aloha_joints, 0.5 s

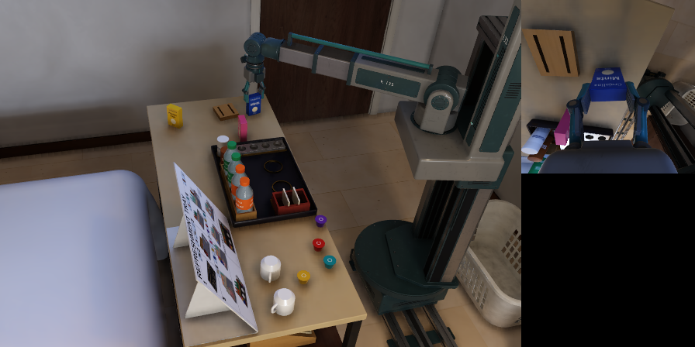R joints 22 91 111 112 0 -91 -140, 684 -252 78, 0 0 -100, -88 -48 0, 54. Torso joints 602. Base. Camera 703 1532 1225, -3 -75 -66, -100 0 4
[0.377, 1.590, 0.111, 0.112, -0.001, -1.591, -2.452, 0.56, 0.602, 0.000, 0.000, 0.000]

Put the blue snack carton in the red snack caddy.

[0.294, 1.658, 0.093, 0.094, -0.001, -1.659, -2.148, 0.53, 0.602, 0.000, 0.000, 0.000]
